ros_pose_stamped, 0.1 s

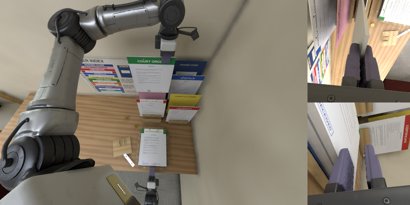R 143 0 67, 77 63 -6, 5 4 100, 20. L 529 260 640, 1 1 -100, -77 -64 -1, 4. Base. Head 42 62. Camera 208 43 950, 35 31 -88, 67 -74 0
right_pose: {position: {x: 0.1433, y: -0.0003, z: 0.0675}, orientation: {x: 0.312, y: 0.658, z: 0.620, w: 0.292}}
right_gripper: {position: 0.0196}
left_pose: {position: {x: 0.5286, y: 0.2599, z: 0.6396}, orientation: {x: -0.904, y: 0.427, z: -0.004, w: 0.006}}
left_gripper: {position: 0.0038}
base: {forward: 0.0000, left: 0.0000, turn_left: 0.000}
head: {pan: 0.732, tilt: 1.081}

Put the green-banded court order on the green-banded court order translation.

right_pose: {position: {x: 0.1625, y: 0.0057, z: 0.1055}, orientation: {x: 0.290, y: 0.615, z: 0.663, w: 0.314}}
left_pose: {position: {x: 0.5197, y: 0.2395, z: 0.6294}, orientation: {x: -0.903, y: 0.428, z: 0.022, w: -0.046}}
left_gripper: {position: 0.0000}
base: {forward: -0.0001, left: -0.0001, turn_left: 0.000}
